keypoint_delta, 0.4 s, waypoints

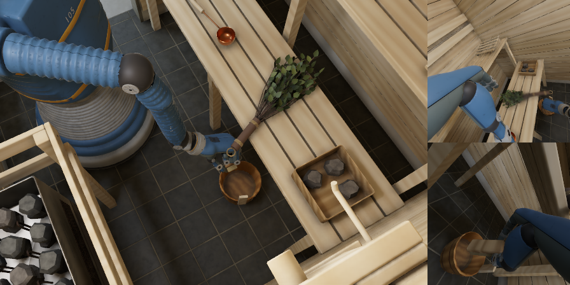R 64 1569 532, 28 88 -38, 89 -9 45, 23, tips 26 44 198, 27 113 199, 11 72 101, -18 68 90. L -9 817 839, 0 100 0, -96 0 29, 154, tips 26 17 196, 37 -167 198, 7 -168 200, -22 -169 194. Camera 1903, 0 93 37, 100 0 0

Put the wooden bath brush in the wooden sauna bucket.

R545521499513485481487488464t502524493i503475494m500500500r500500500 L500500500500500500500500500
